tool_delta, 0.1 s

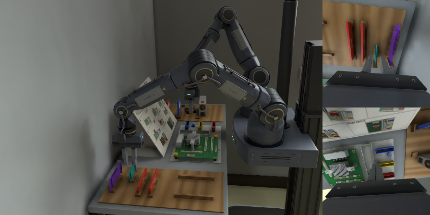R 124 561 1445, 0 100 1, 25 0 97, 0. L -151 596 1023, 0 100 1, -98 0 19, 24. Base. Camera 679, -2 35 94, 100 5 0

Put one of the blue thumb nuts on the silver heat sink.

R500511504500500502533 L500500500500500500500
